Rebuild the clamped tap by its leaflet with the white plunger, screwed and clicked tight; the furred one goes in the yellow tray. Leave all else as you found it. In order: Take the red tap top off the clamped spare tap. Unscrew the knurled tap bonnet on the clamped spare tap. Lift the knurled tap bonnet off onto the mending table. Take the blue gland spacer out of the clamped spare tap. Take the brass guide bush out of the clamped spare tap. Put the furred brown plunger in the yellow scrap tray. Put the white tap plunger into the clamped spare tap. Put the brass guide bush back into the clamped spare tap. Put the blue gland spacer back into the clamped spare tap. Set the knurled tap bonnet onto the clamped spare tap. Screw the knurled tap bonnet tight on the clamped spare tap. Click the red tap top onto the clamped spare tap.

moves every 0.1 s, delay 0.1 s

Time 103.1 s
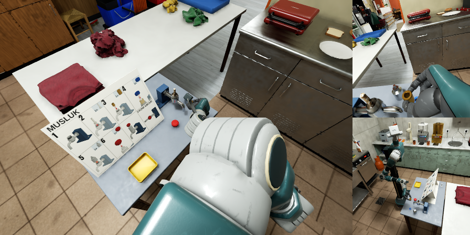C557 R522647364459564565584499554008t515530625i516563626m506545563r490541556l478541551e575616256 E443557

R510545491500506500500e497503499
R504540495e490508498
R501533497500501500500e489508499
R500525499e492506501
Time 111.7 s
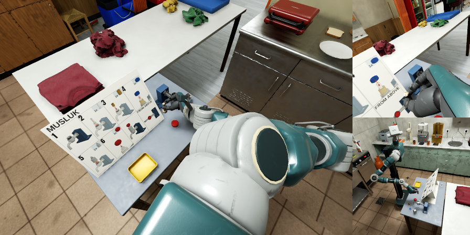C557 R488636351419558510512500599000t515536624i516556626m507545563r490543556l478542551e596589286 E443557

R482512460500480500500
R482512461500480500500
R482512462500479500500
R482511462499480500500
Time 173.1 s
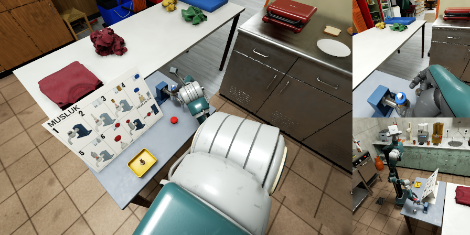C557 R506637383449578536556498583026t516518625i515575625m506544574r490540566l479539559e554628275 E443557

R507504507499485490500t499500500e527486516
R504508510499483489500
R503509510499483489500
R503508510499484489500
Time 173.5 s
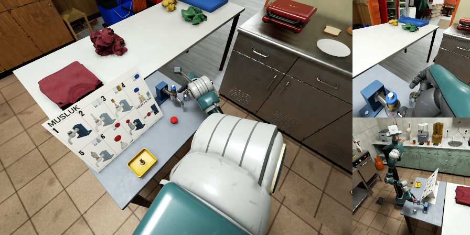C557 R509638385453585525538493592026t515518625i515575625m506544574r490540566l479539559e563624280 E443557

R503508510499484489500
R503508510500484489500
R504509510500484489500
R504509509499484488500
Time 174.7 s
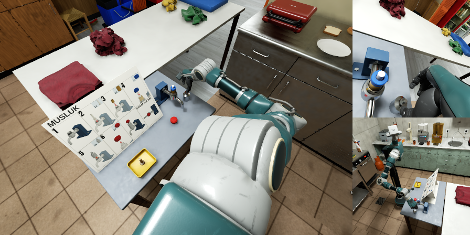C557 R515651397493600501462497593026t515518625i515575625m506544574r490540566l479539559e580595311 E443557

R501504504500492494500
hold
R500500500500498499500
hold
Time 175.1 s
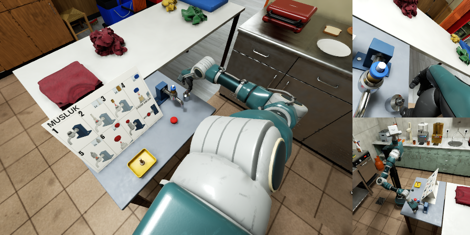C557 R516653399500600500453500589026t515518625i515575625m506544574r490540566l479539559e579593314 E443557

hold
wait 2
R500499498
Re501496502
hold
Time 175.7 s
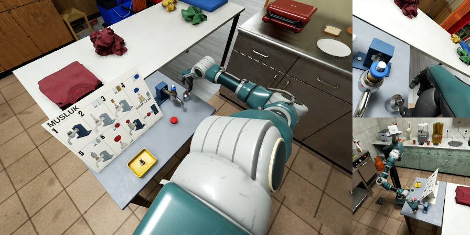C557 R516653399500600500453500588026t515518625i515575625m506544574r490540566l479539559e579592314 E443557

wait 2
Ri500501500
Rt500494501i501508501m500501507
Rt500483501i503517501m499511531
Rt500475499i505522500m498540547
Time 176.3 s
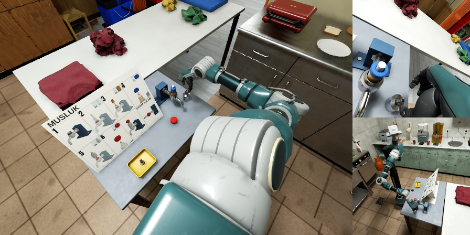C557 R516653399500600500453500588032t515515625i516580626m506544579r490540566l479539559e579592314 E443557

Rt500476497i506520498m500553541
Ri506512499m501549520
Ri504507498m502528503
Ri502504499m501513499
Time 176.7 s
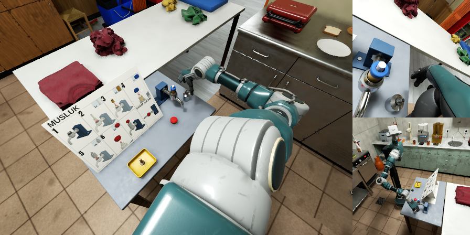C557 R516653399500600500453500588096t515489623i523603625m505598626r490540566l479539559e579592314 E443557

hold
hold
hold
R501512499t500510501i500491501m500495500
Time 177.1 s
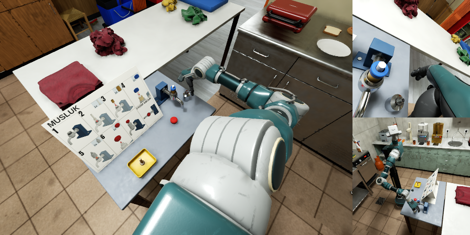C557 R516653399500600500453500588096t515488623i524606624m506606625r490540566l479539559e580592314 E443557

R503525499t500516501i500486501m500489500
R503533498t500517501i500485501m500487500
R502533498t500515500i500487500m500487500
R501529499t500506500i500489500m500488500
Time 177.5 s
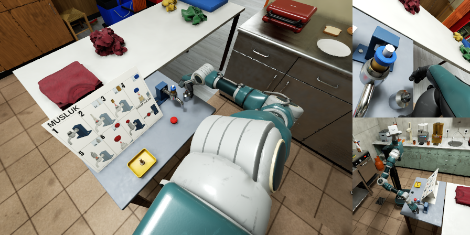C557 R517665399500600500453500588070t515506624i524589625m506593625r490540566l479539559e577596313 E443557

R501522499t500505500i500495500m500489500
R501511499t500503500i500496500m500495500
Rt500502500i500499500m501500500
Rt501506500i500496500m500499500r500500499l500500499
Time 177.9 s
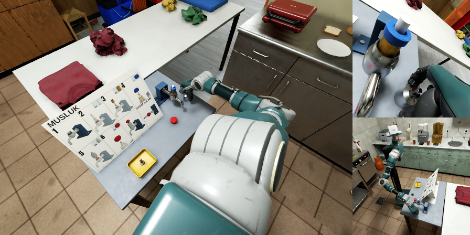C557 R517671399500600500453500588057t515511624i524582625m507584625r490540566l479539559e575599313 E443557

Rt500501500i500499500m500498500r500501500l500500501
Rt500503500i500498500l500501500
Rt500503500i500496500m500496500r500500501l500500501
Rt500505500i500495500m500495500
Ri500495500m500495500
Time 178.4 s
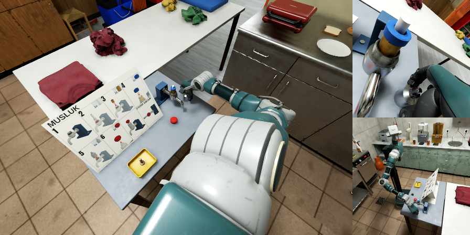C557 R517671399500600500453500588049t515515624i524578625m506580625r490540566l479539560e575599313 E443557

Rt500504500i500495500m500495500
Ri500495500m500495500
Rt500503500i500495500m500495500
Rt500503500i499500500m500495500
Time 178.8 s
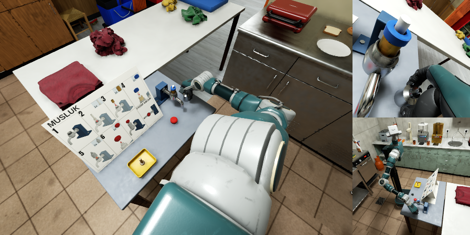C557 R517671399500600500453500588040t515519624i524574626m506575625r490540566l479539560e575599313 E443557

Rt500503500i500501500m500495500
Rt500498500m500495500
Rt500504499i500495499m500498499r500500499l500500499
Rt501510498i499492499m500496498r500500497l501500497
R500498498t500508499i500495499m500499499
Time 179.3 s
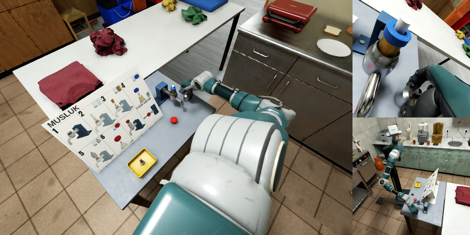C557 R517671399500600500453500588035t515521624i524572625m506570625r490540565l479539559e575599313 E443557

R499490498500499500500t500509499m500497499r500500497l501501497
R499479498500498500500t500510499i499495499m500496499r500500497l501500497
R499468499500497500500t501512498i499494499m500495499r500500497
R499461499500496500500t501513497i499492498m500494498r500500497l500500498
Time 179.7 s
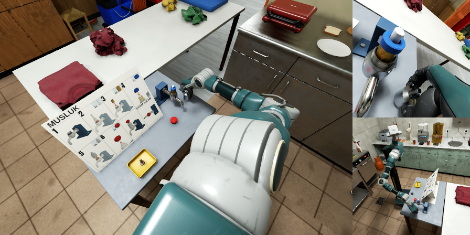C557 R517664399500600500451500587034t515522624i524572625m506570625r490540561l480539555e578595313 E443557

R499454498500494500500t502515497m500493498r500500497l500500498
R498449498500491500500t502516496i499491498l500500498
R495448496500488500500r500501497l500501498
R492450494500486500500
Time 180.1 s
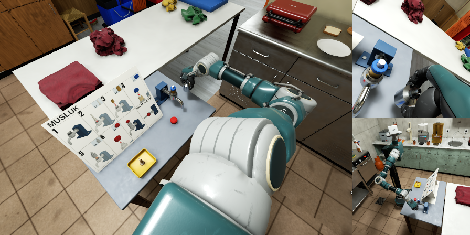C557 R516644398500600501440500580033t515522624i524572625m506570625r491540558l479540553e583585315 E443557

R490459493499484500500
R489468492499482500500t502515497r499501499l500501499
R488478491500481500500
R487486490500481500500
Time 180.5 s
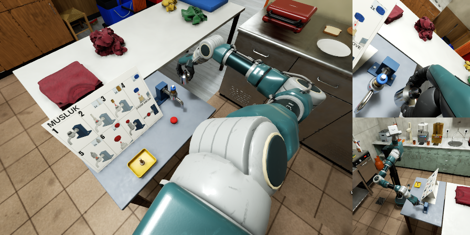C557 R513631396500600500424500565033t515522624i524572625m506570625r490541557l479541552e584581317 E443557

R487490490500482500500r500502499l500501499
R487492490500482500500
R487494490499482500500
R487494490499482500500e493492512
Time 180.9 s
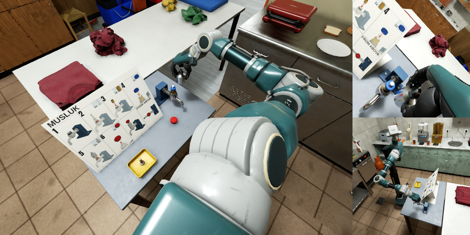C557 R507627392500600501409500542034t515522624i524572625m506570625r490543556l478542551e582579320 E443557

R487493490500482500500e493491512
R487494490500482500500
R487494490500483500500
R488495491500484500500
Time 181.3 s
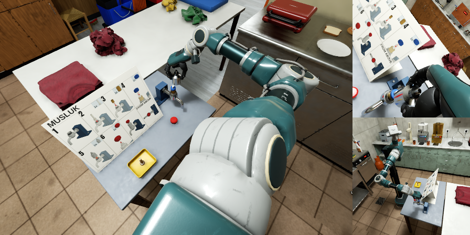C557 R501625388500600500401500514034t515522624i524572625m506570625r490543556l478542551e578576325 E443557

R491502492500487500500
R493508494500487500500
R496507495499477500500
R498502497499464500500e477473527
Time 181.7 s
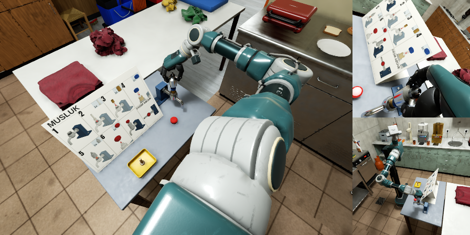C557 R498627386500600500400500494034t515522624i524572625m506570625r490543556l478542551e576574328 E443557

R500499499500465500500e476464528
R501497500500476500500
R503497499500483500500e484488513
R504497498500484501500
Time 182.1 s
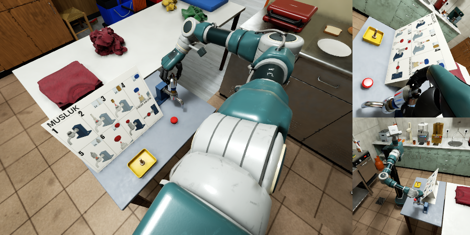C557 R497627386500600500413500450033t515522624i524572625m506570625r490543556l478542551e566561339 E443557

R502498497500484500500
R501499497500484500500
R500499498500481500500
R500499498500472499500
